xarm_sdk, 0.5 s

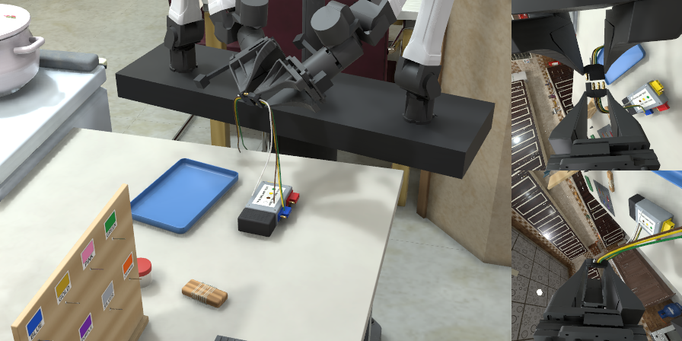R 349 37 185, 79 60 -11, -40 37 -84, 32. L 360 81 196, 61 -58 -54, -41 36 -84, 32. Camera 1589 726 889, -75 -41 -53, -47 88 -2
right.set_servo_cartesian([348.6, 37.0, 184.6, -97.7, 32.4, -57.1])
right.set_gripper_position(363)
left.set_servo_cartesian([360.1, 81.0, 196.4, -122.7, -0.9, -132.8])
left.set_gripper_position(362)

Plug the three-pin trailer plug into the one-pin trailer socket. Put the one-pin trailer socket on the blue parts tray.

right.set_servo_cartesian([349.4, 39.2, 184.2, -97.6, 32.4, -57.3])
right.set_gripper_position(250)
left.set_servo_cartesian([359.4, 78.8, 196.7, -122.5, -0.8, -132.8])
left.set_gripper_position(248)
